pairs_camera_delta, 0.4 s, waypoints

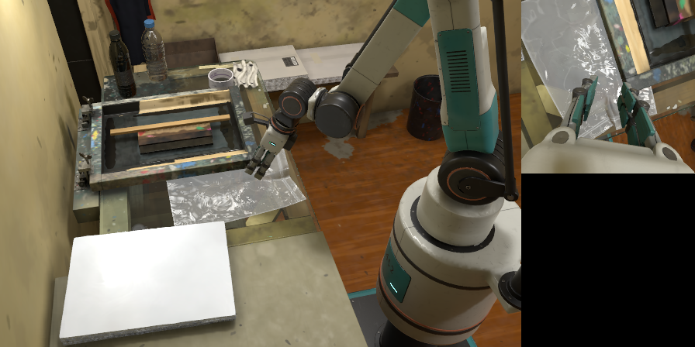R -4 -27 1300, -35 57 74, 32 -67 67, 46. Camera 960, 0 -71 -71

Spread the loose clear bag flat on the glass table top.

position x=+19 y=-42 z=-59 rotation rx=-0.1 ry=-6.4 rz=-6.1 grip=+43
